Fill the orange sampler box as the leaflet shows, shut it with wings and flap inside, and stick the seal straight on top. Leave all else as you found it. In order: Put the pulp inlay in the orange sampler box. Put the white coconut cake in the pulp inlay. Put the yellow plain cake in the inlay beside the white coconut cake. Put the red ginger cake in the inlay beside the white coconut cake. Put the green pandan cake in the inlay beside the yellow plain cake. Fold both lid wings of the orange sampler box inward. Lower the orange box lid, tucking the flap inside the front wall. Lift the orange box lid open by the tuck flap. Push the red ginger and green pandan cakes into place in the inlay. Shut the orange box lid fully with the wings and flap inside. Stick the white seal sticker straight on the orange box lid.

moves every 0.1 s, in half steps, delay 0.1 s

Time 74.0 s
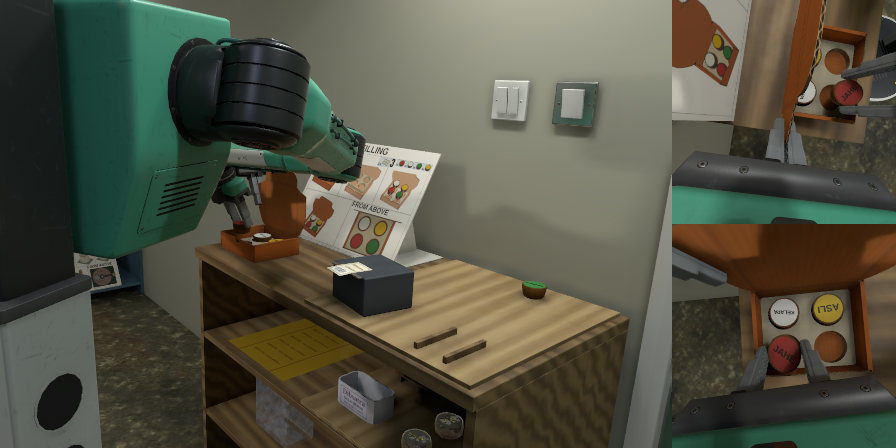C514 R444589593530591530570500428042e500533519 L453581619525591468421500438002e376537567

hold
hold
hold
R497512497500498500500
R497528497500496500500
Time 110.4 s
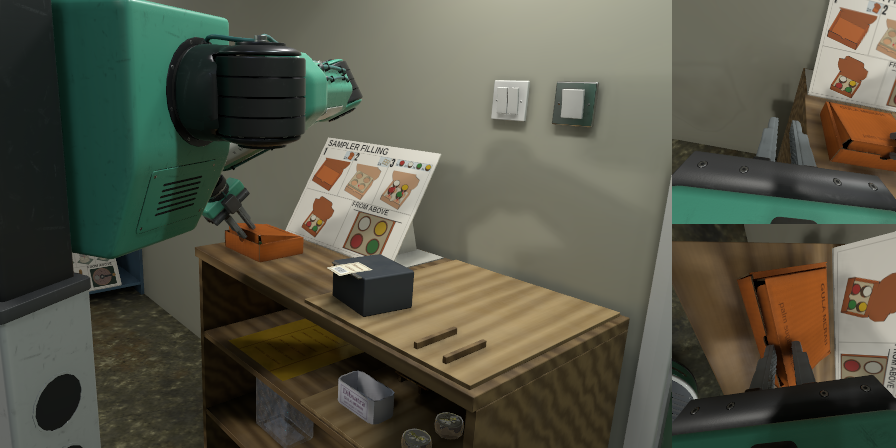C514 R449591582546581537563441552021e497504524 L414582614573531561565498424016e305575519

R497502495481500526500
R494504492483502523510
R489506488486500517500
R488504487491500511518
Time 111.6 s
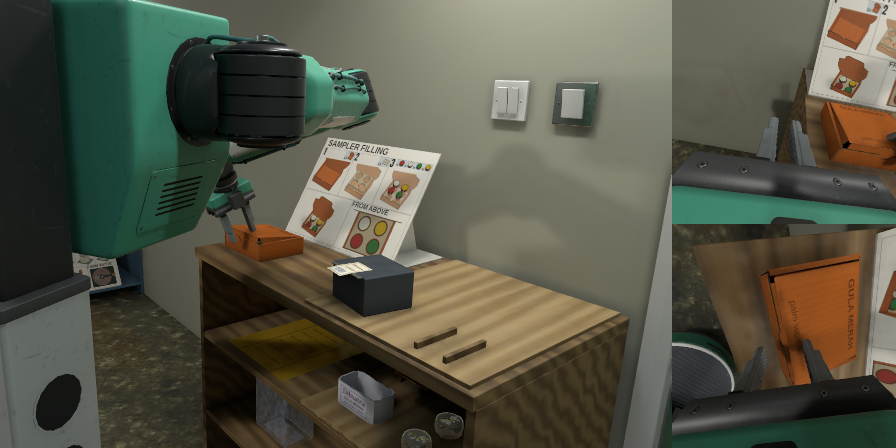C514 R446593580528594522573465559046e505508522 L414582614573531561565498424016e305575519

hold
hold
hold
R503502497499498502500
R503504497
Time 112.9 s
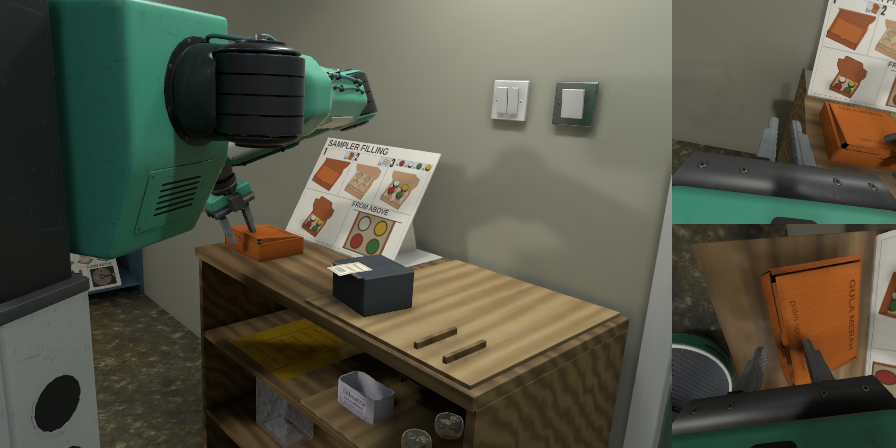C514 R446594580529593524572463559047e505509522 L414582614573530561565498424016e305575519

hold
hold
R507520501
R507508501
R507498501
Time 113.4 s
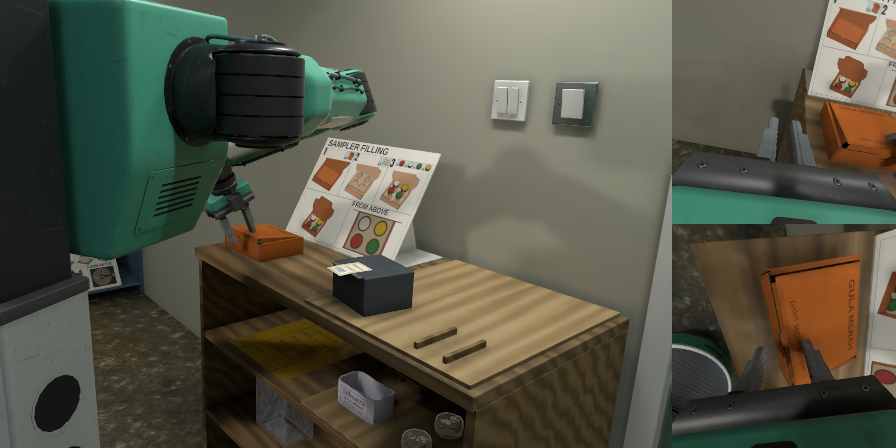C514 R446594580529593523572463559046e504509522 L415583614573531561565498424016e305576519

R506490500
R498490493
R492492488
R493502489
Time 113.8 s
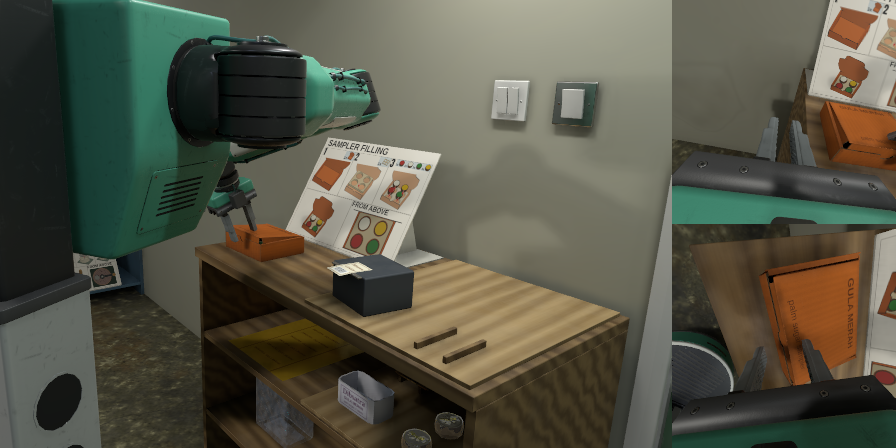C514 R447593580527594522572465560046e506508522 L415583615573531561565498424016e305576519

R495514493
R498520496
R500524497
R500532497
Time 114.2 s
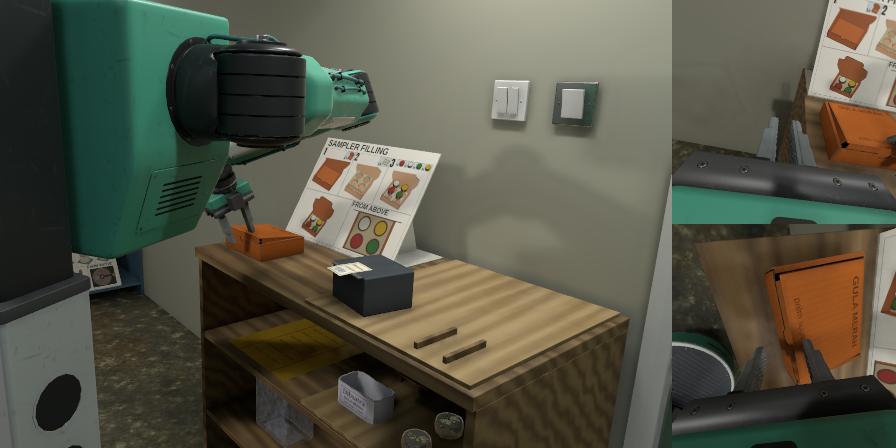C514 R446594579528593523572464559047e505508522 L415582614573531561565498424016e305575519

R500538497
R501540498
hold
hold
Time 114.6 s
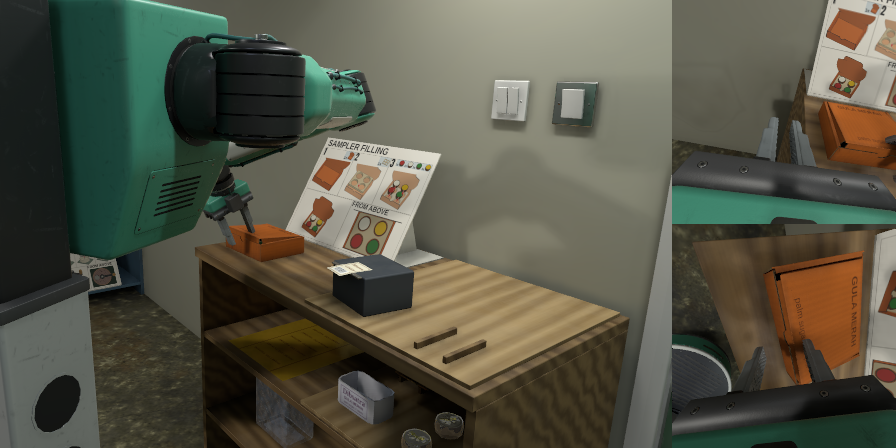C514 R446594579530592525571461558048e504509522 L415582614573530561565499424016e305575519

R501522498
R501508498
R501496498
R501488498
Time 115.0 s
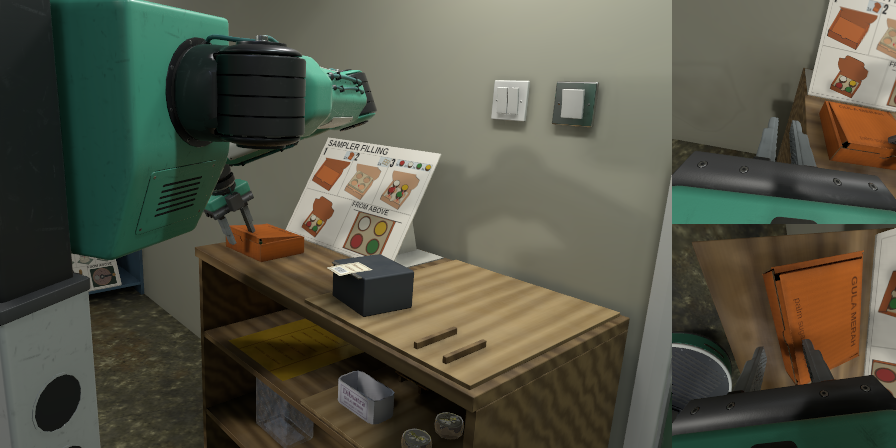C514 R446594579529593523572463559046e505508522 L415583615573531561565498424016e305576519

hold
hold
R500504494
R500514494
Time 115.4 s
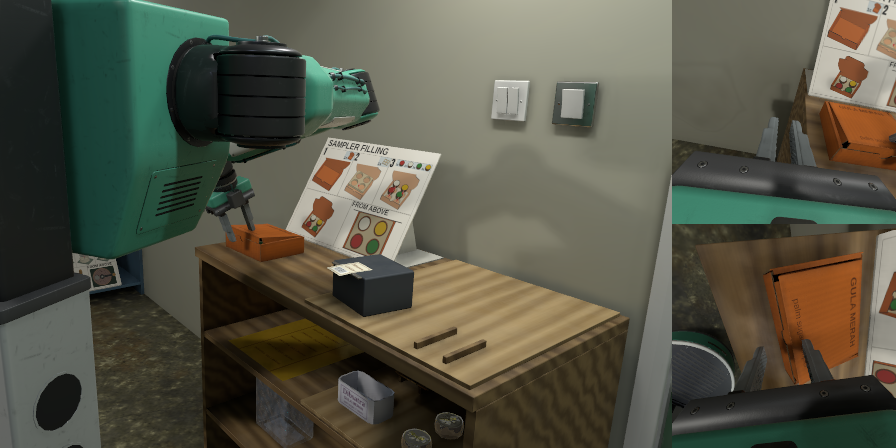C514 R446593579527594522572465560046e506508522 L414582614573531561565498424016e305576519

R500524497
R500532497
R501540498
R503548497
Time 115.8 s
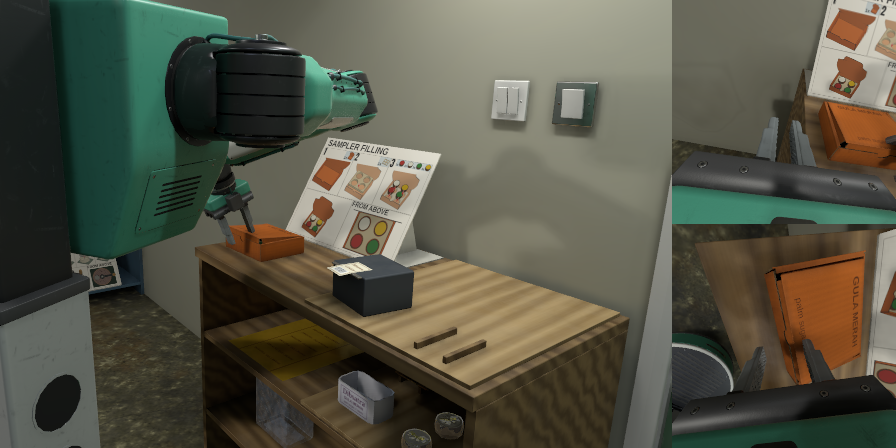C514 R446594579528593523572463559048e505509522 L414582614573530561565499424016e305575519

R504548498
hold
hold
hold
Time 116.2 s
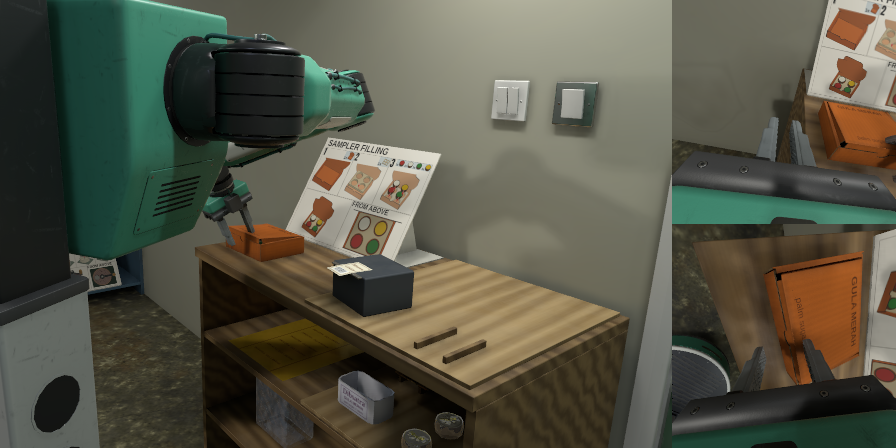C514 R446594579531592525571460558048e503509523 L414582614573530561565499424016e305575519

R503526497
R503508497
R503496497
R503488497
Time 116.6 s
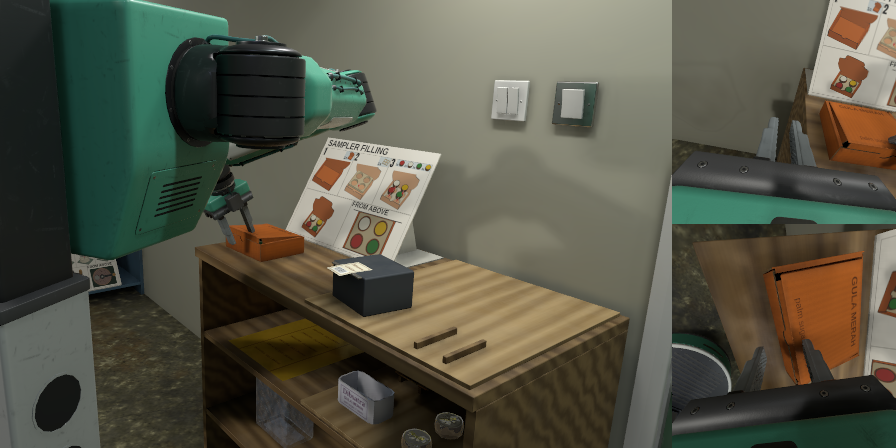C514 R446594579529593523572463559046e505508522 L415583615573531561565498424016e305576519

R503488497
R501494496
R498506496
R498516496
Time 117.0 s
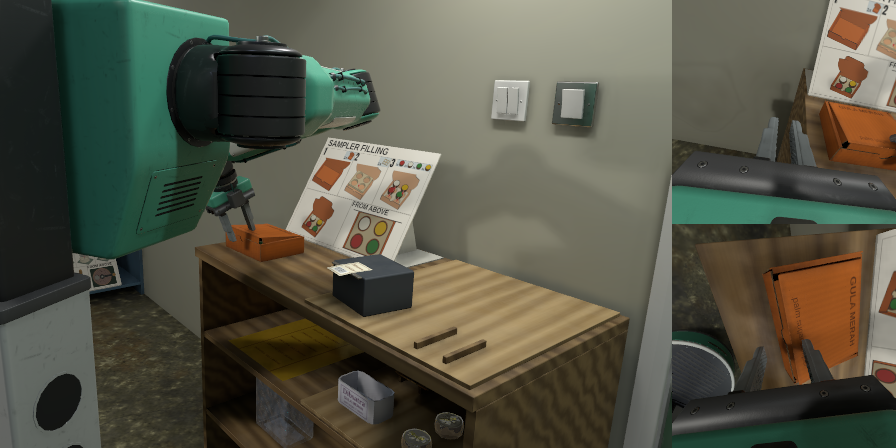C514 R446593579527594522573466560046e506508522 L415582614573531561565498424016e305576519

R500522497
R500532497
R501540498
R501548498
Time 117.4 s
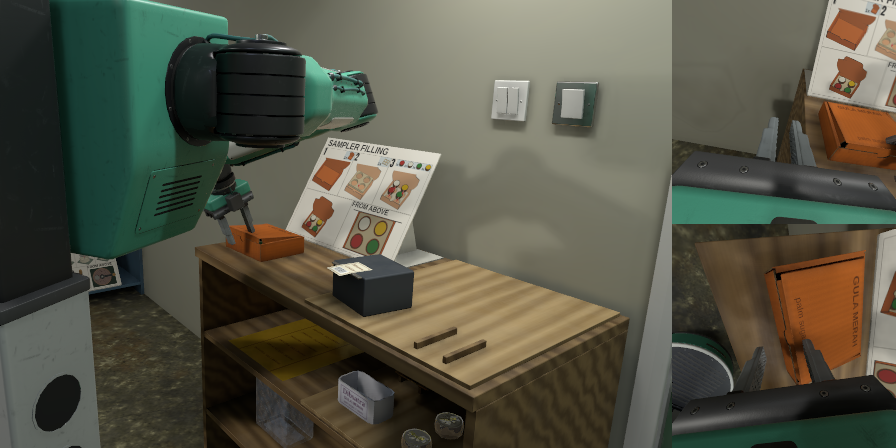C514 R446594579528593523572463559048e505509522 L414582614573530561565499424016e305575519

R503548500
R504548498
hold
hold
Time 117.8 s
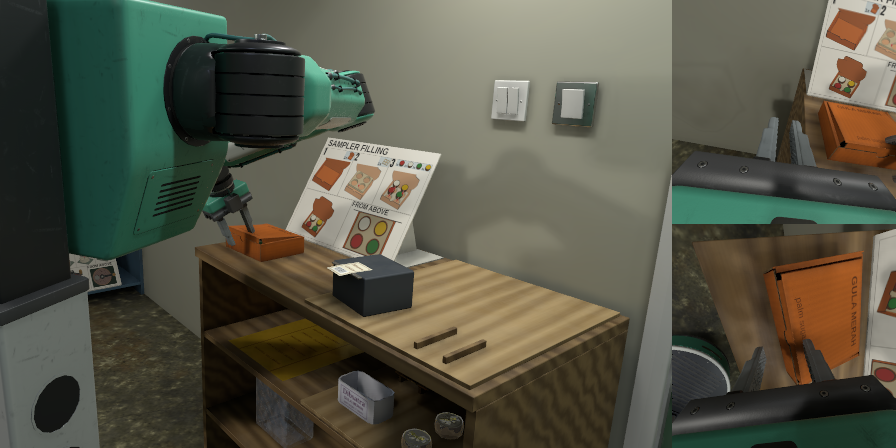C514 R446594579531592525571460558048e504509522 L414582614573530561565499424016e305575519

hold
R501530498
R501514498
R501502498
R501494498
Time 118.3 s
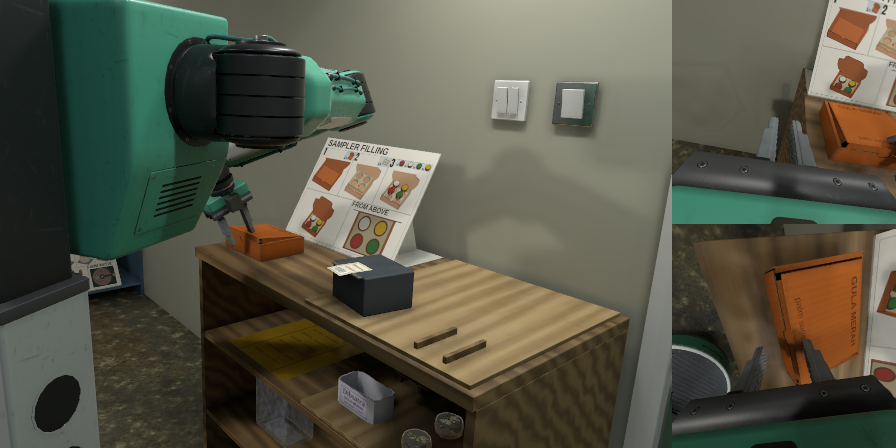C514 R446594579530593523572462559047e504509522 L415583614573531561565498424016e305576519

R501492498
R503490497
hold
hold
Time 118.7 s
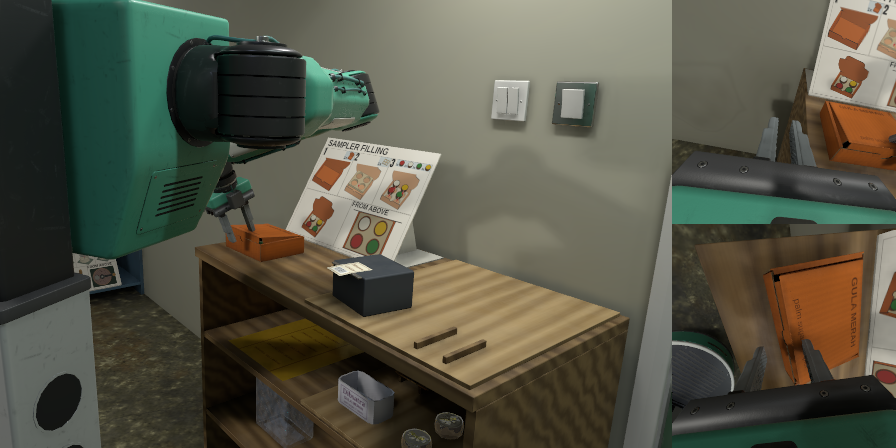C514 R446592579527594522572465560046e506508522 L414582615573531561565498424016e305576519

hold
hold
hold
R500478497502502501500 L507500495493502505500
R498458499504504501500 L514502493487504510500
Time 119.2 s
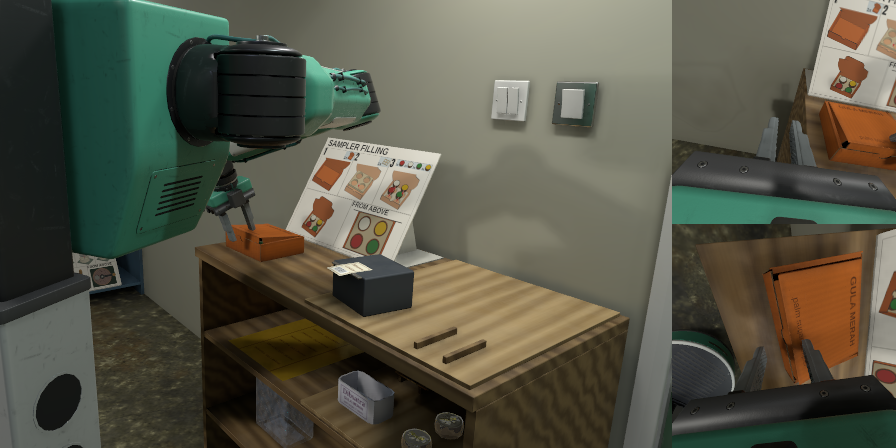C514 R446592579527594521573466560046e506508522 L415582614573531561565498424016e305576519

R494468500510512503500 L521500494480506514500
R490490502515522507460 L525504492474506518484
R489502504518526510460e492504503 L525504492472508518500
R489502504519528508460 L526504491472508518500
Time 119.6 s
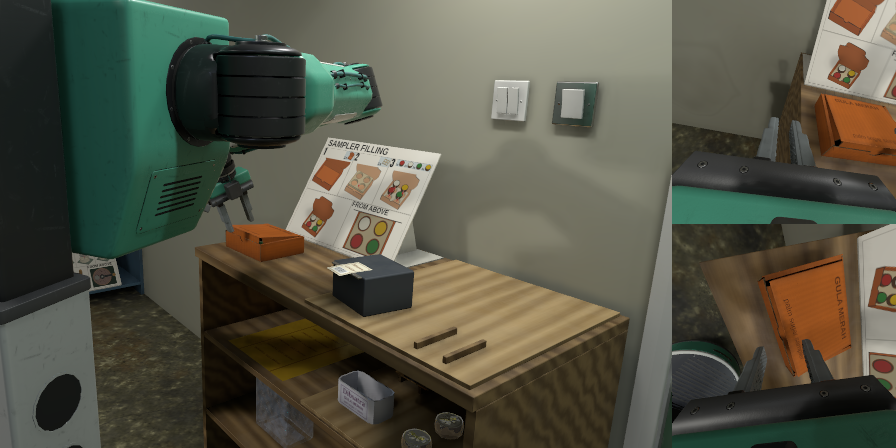C514 R445587580526593525579464550043e507505522 L419583613571546553562494422006e308572526

R487502502522530508479 L525502490472508518500
R486502504521530510500 L526502488470508519500
R486502504521528510500 L525502490470506519500
R489502504521530510500 L525502490470506519500
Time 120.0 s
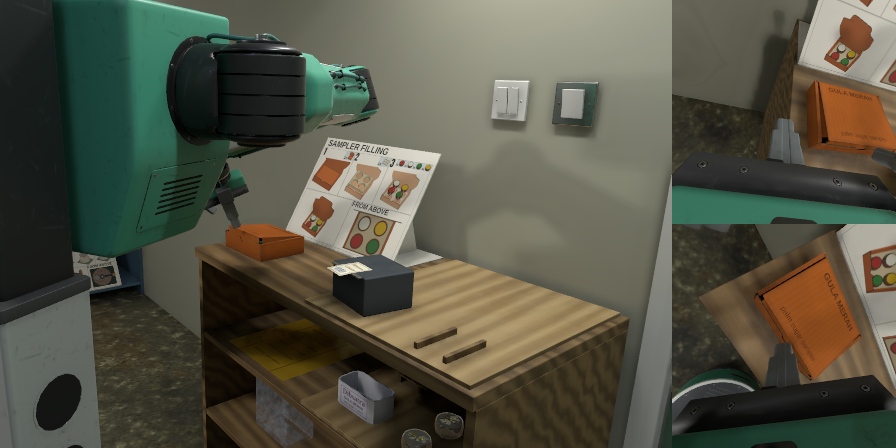C514 R442587581527590534590464526000e505506522 L424585612566566536559485421000e314568537

R489502504521530510500 L525502490472508518500
R489500504522530508500 L526500488472508518500
R487500502522528508500 L523500488472508518500
R487502502521528510500 L523498488470508519500
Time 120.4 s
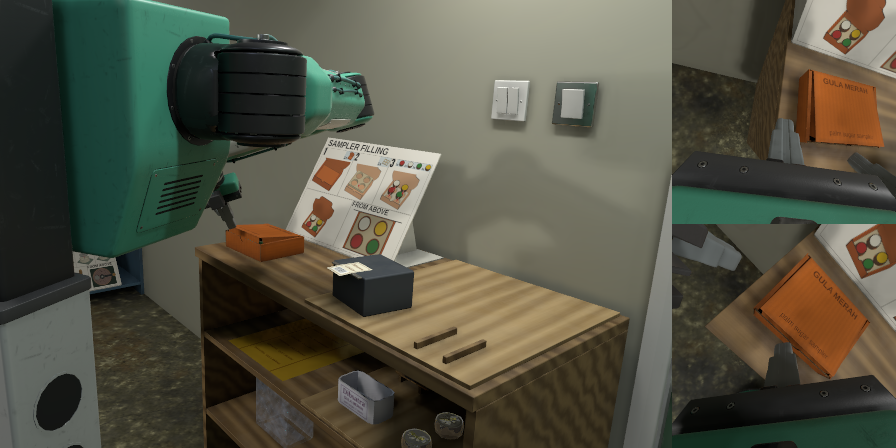C514 R439588583530586542595469496000e502510523 L430586610556582514557474422000e328562549

R489502504519530508500 L525500487470508519500
R490500502519530508500 L525498487472506518500
R489500501521528510500 L523498488472506518500
R489500501522528508500 L520498488473508519500
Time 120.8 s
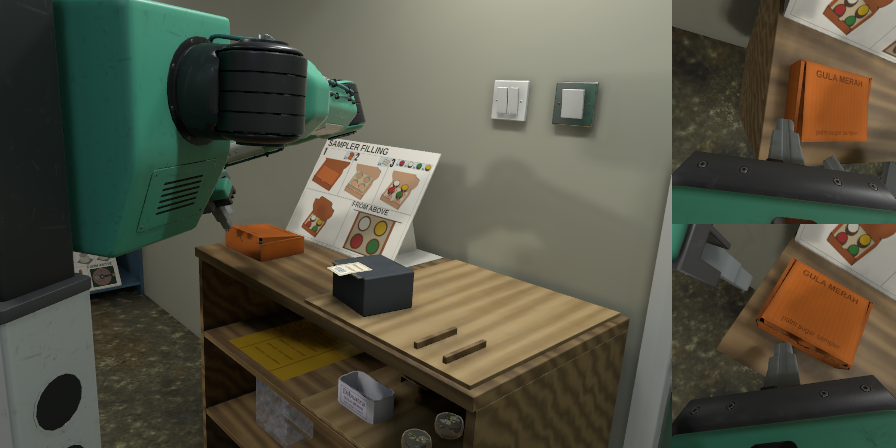C514 R436589584534581548593478471000e498514524 L435586608544590492557466426000e341558557

R490500502522530508500 L520496488473508519500
R489502504521530510500 L520496488474506518500
R489502501521528510500 L518496492481504513500
R492500501518526507500 L511498493488504508500
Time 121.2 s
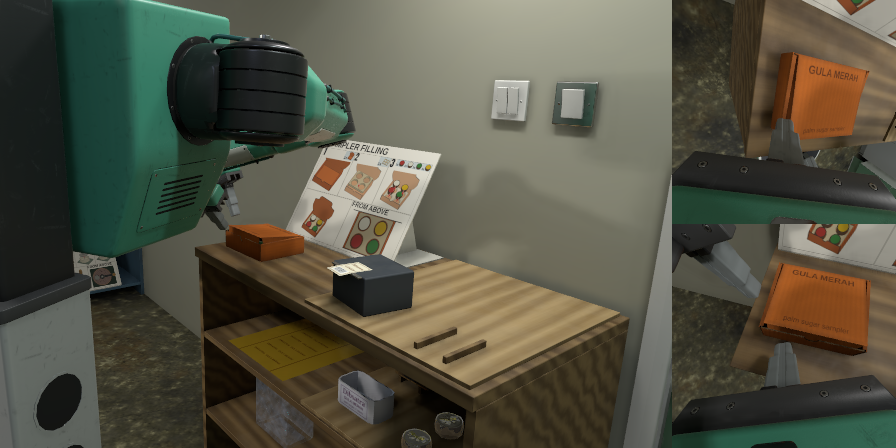C514 R433589585540575552585491448000e493519524 L439586606530591472558459430000e354553561

R492500501515520505500 L505496494493502505500
R494498500512514505500
R498498499506508502500
hold
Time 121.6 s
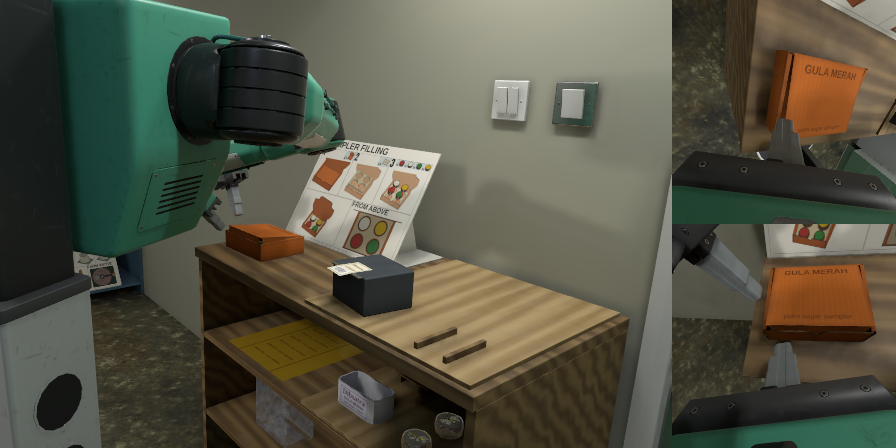C514 R432590585545572554577500436000e490521524 L440585605527591468559458431000e356552562

hold
L501520498
L501540498
L500538497
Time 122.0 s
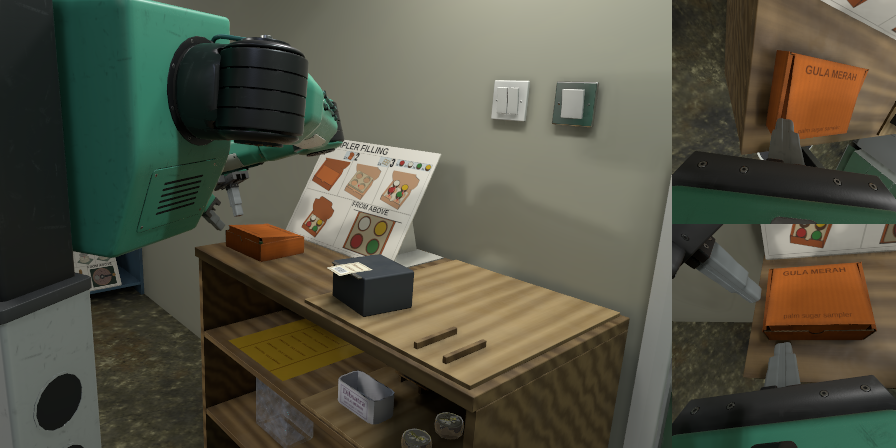C514 R432590585545572553577500436000e490521524 L440587605527591468559458431000e356552562

L500524497500502500500e510514495
Re499496502 L503516497
L503514497500500500500
hold
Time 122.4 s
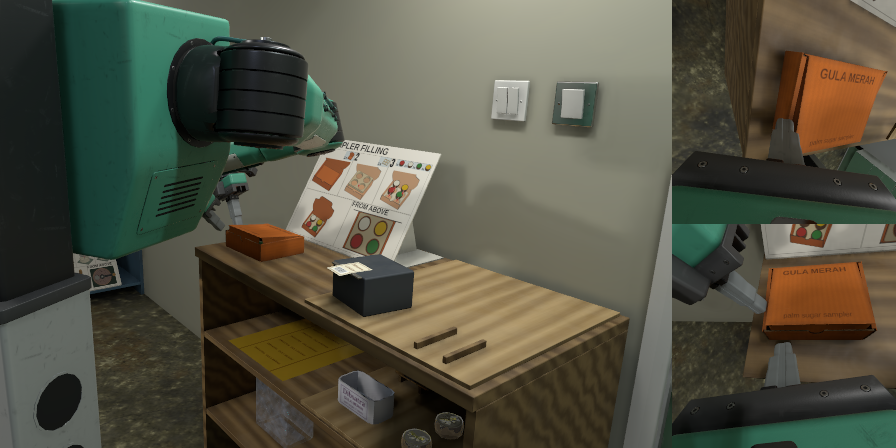C514 R432590585545572553577500436000e490521524 L440594605527591467558458431000e357555561

hold
hold
L500508497
L500510497
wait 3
R510514506
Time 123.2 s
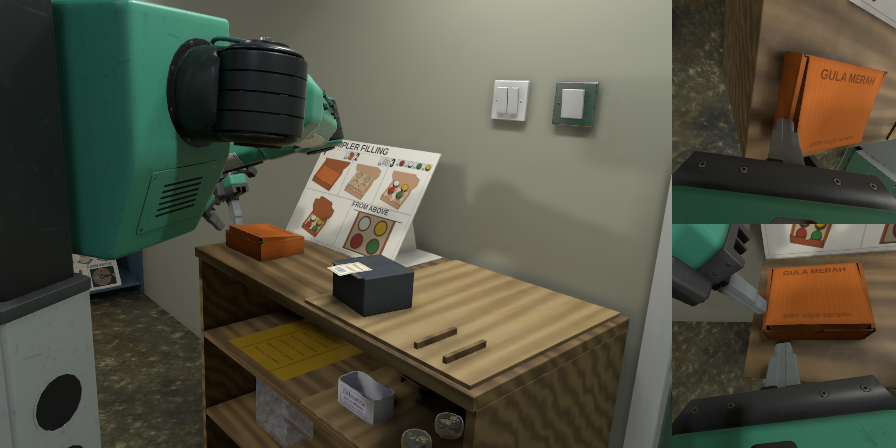C514 R432590585545572553577500436000e489521524 L440594605528590467558457431000e357555560

R520528514
R523524517
R520514517
R518506513
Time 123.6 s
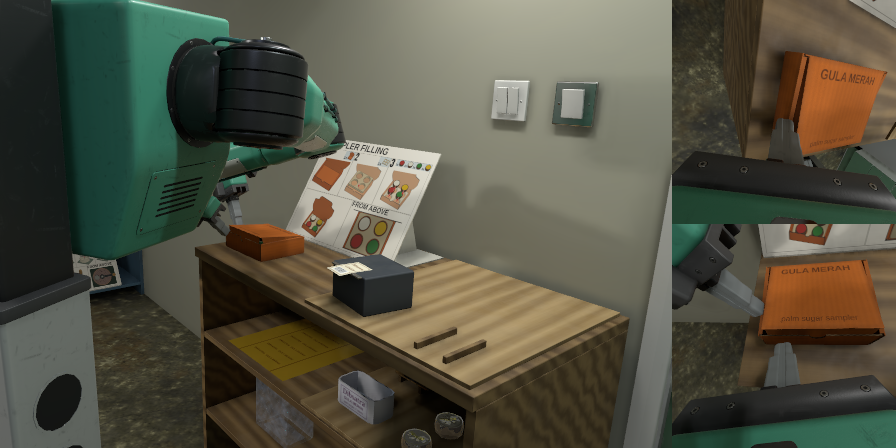C514 R435594589545572553577500436000e491523524 L440594605528590467558457431000e357555560

R513500509
R510496506
R507494504503498500500
R507494504505498497500
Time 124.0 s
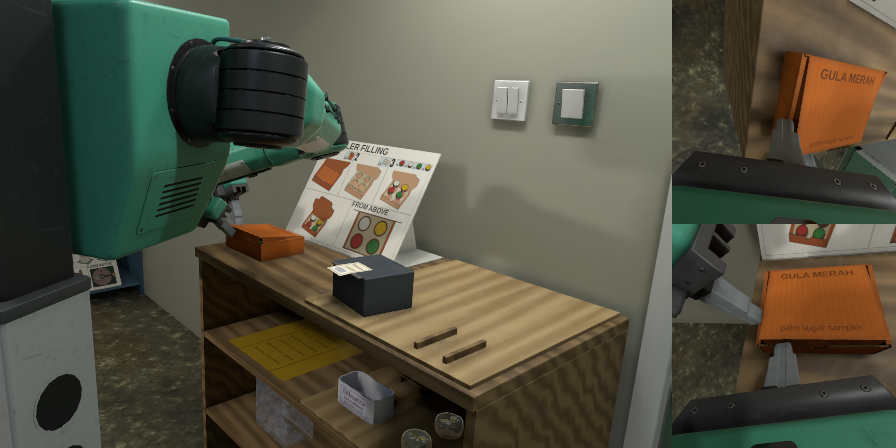C514 R437595590545572553577500436000e492523524 L440594605528590467558457431000e357555560

R506494502505498497500
R504492501504498495500
R504492501503498497500
R506488500504498498500
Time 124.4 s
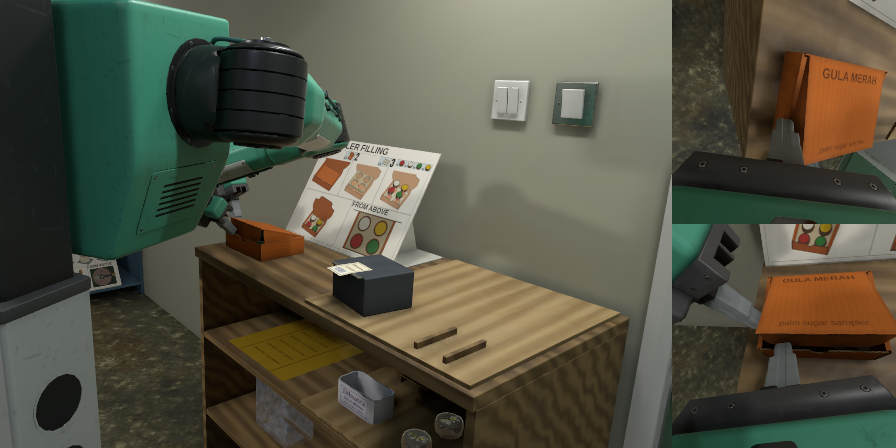C514 R438594591545569556578500437000e492522524 L440594605528590467558457431000e357555560

R506482500504496498500
R507478501501494498500
R506476502501492498500
R506474502501492498500
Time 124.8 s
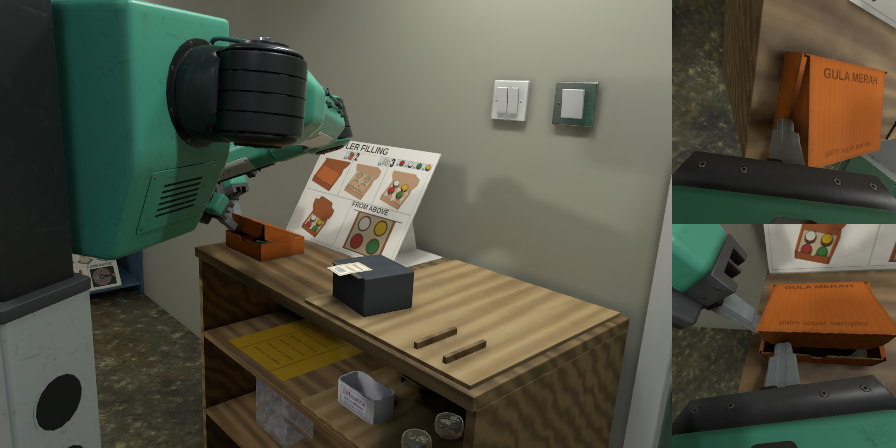C514 R439590591544567559580500440000e494520524 L440594605528590467558457431000e357555560

R507474504500492500500
R509474505500492500500
R509476505500492500500
R510478506500492500500
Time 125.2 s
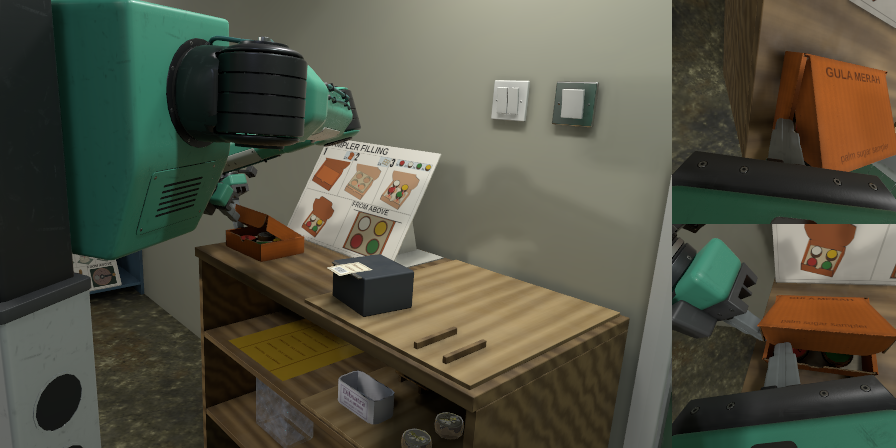C514 R440585592541567562583500445000e498515524 L440594605528590467558457431000e357555560

R512476508500492500500
R510476506500492500500
R507478504500492500500
R500482497
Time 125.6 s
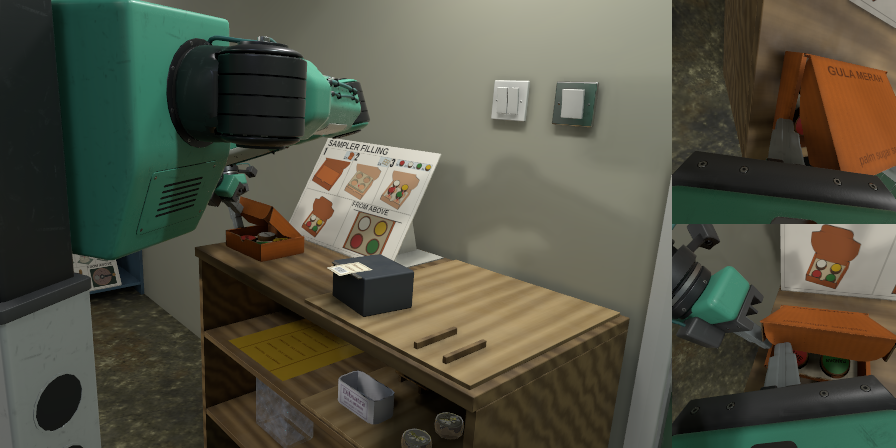C514 R442579594536567565587500451000e503511523 L440594605528590467558457431000e357555560

R489488488
R483490483500502500500
R484492479500506500500e483496504
R491500477503512500500e483500504
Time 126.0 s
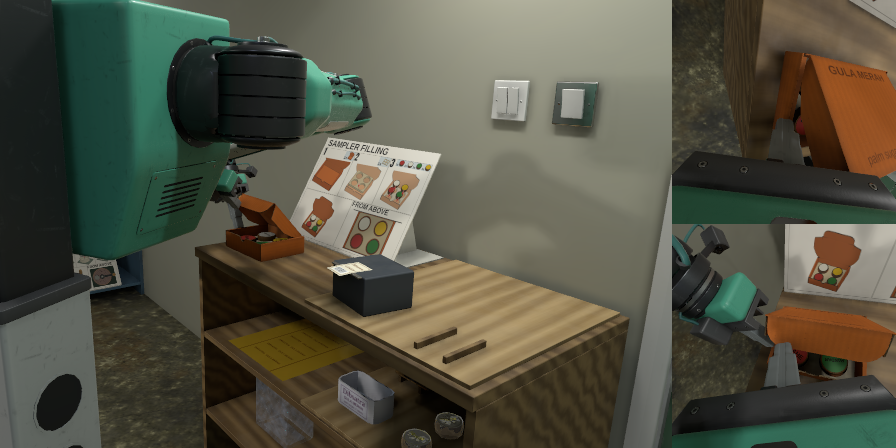C514 R440577592537567565587500451000e501510523 L440594605528590467558457431000e357555560

R499512473504518498500
R502520467504524495500
R504522464504528495500
R504524461505528497500
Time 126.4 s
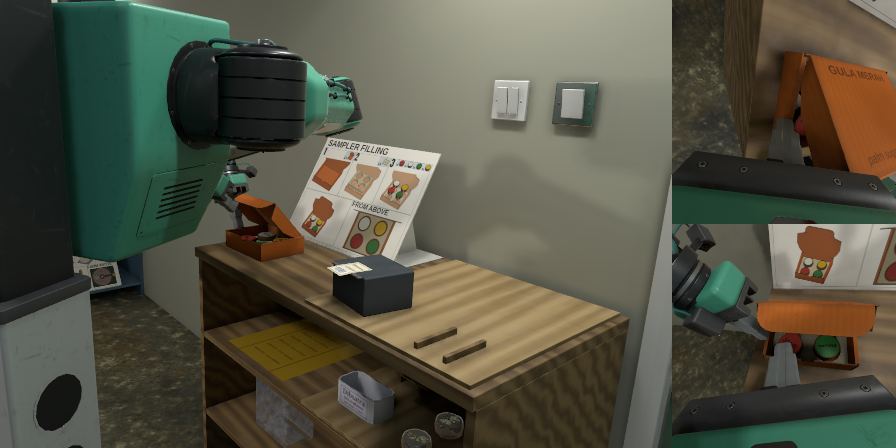C514 R439580585547564560579500438000e495514524 L440594605528590467558457431000e357556561

R504522464505528497500
R503516471504522495500e472516502
R504512480503516497500e480502502
Re487496502
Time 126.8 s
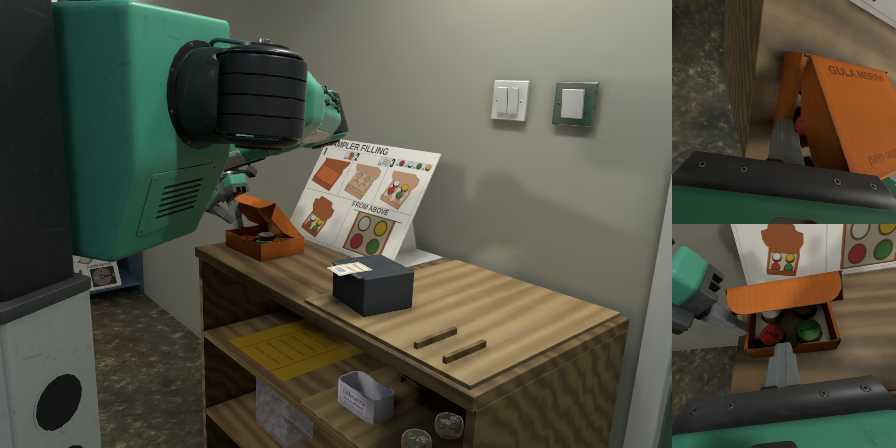C514 R440584579560561553566500425000e490517525 L440594605528590467558457431000e357555560

R501502496
hold
hold
R501498498
hold
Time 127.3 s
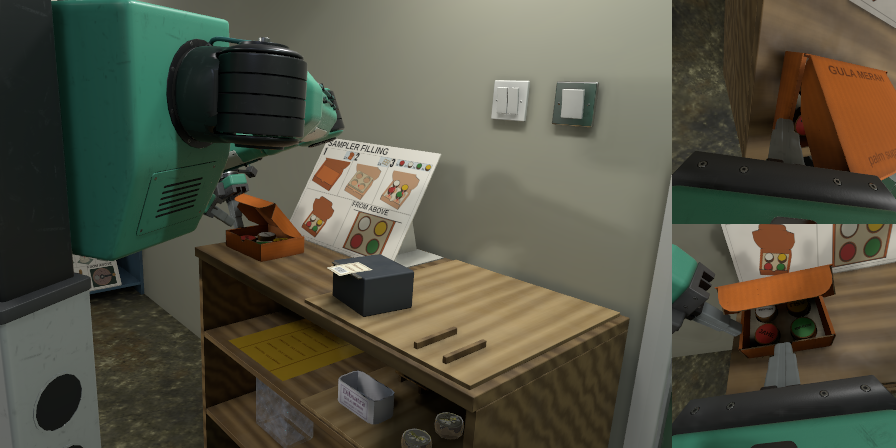C514 R440585578561560552565500424000e489517525 L440594605528590467558457431000e357556560

R509506505499500502500
R520518514496502505500
R528526519493502508500
R527528521493500508500
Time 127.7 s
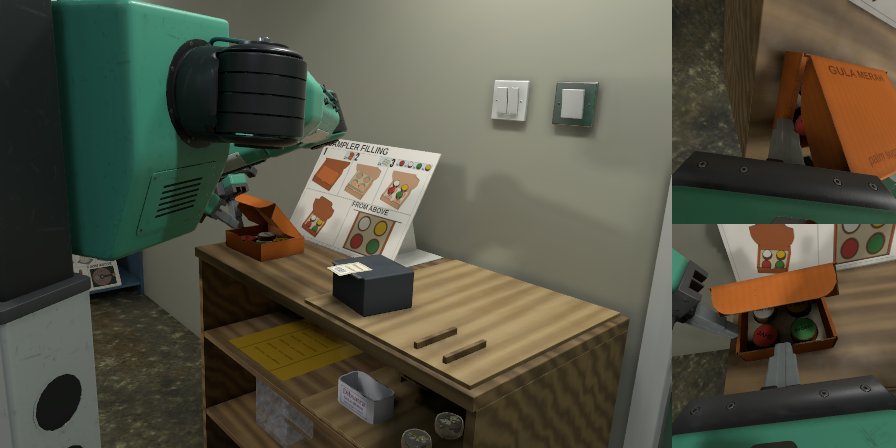C514 R443588581559564549564500423000e492518524 L440594605528590467558457431000e357556560

R524524518495500506500
R520518514
R515514510
R513514509
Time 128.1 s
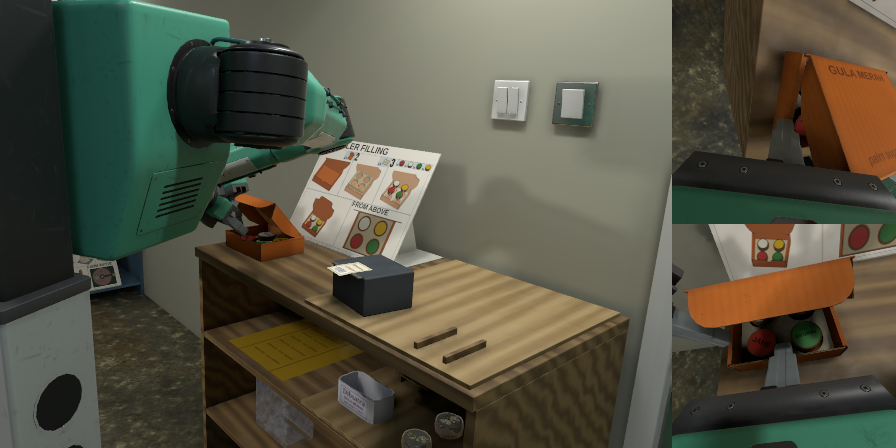C514 R447592584558566548564500423000e494520524 L440594605528590467558457431000e357556560

R513514509
R513514509
R515512510
R513512509
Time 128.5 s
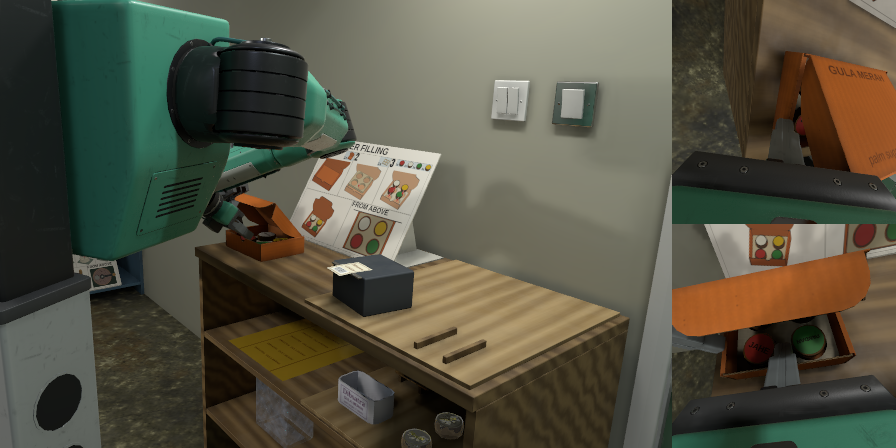C514 R450596587558566548564500423000e495522523 L440594605528590467558457431000e357556560

R510510506
hold
R501500498500500500513
hold
